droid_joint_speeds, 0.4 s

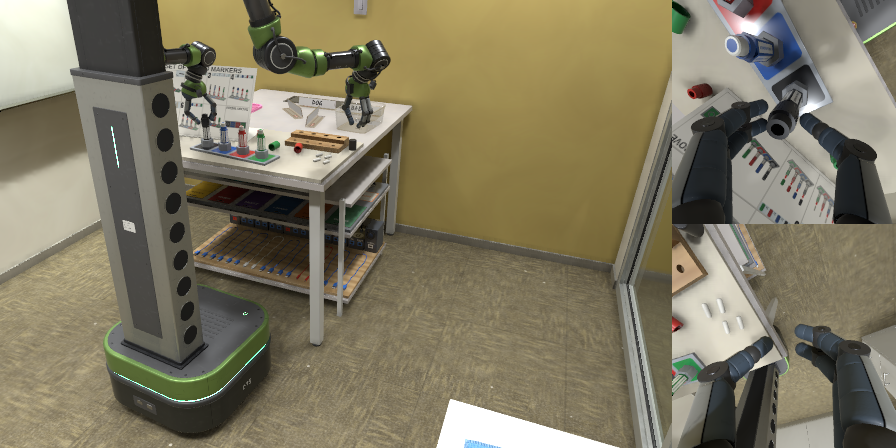R joints 33 12 79 38 -103 76, 483 -404 937, 0 0 -100, -25 -97 0, 24, tips 0 -21 145, 12 20 147, -12 20 147. L joints -7 -7 94 -15 -108 -35, 403 191 883, 19 -15 -97, -74 62 -25, 34, tips 0 26 145, 12 -26 147, -12 -25 147. Torso joints 807. Base. Camera -1124 -1146 1437, 80 40 -45, 46 -89 2

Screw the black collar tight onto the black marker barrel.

[0.00, 0.00, 0.00, 0.00, 0.00, 0.00, 0.81, 0.000, 0.000, 0.000, 0.000, 0.000, 0.000, 0.000, 0.000, 0.000, 0.05, 0.01, -0.01, 0.87, -0.02, 2.06, 0.73, 0.000, 0.000, 0.000, 0.000, 0.000, 0.000, 0.000, 0.000, 0.000, 0.000, 0.000, 0.000, 0.000]
